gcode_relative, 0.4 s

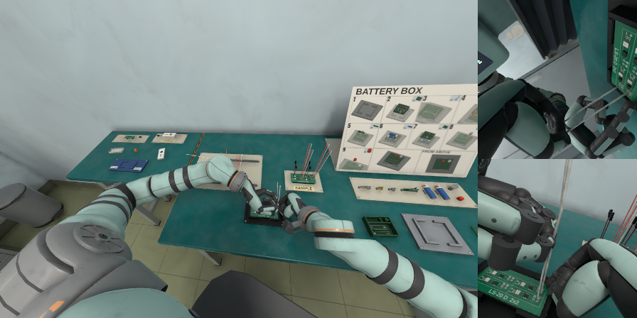R 405 75 26, -9 54 -84, 96 28 7, 0, tips 18 37 68, 14 42 105, 5 37 63. L 385 72 99, 52 -79 -32, 83 56 -2, 0, tips 14 -34 91, 16 -44 92, 6 -38 54. Base. Head 29 39. Camera 163 42 532, 55 37 -75, 47 -88 -9

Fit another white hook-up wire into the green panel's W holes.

T1 M100 (index) 0.8 -3.7 -0.7
T2 G91 G1 X-0.1 Y-0.3 Z-5.3
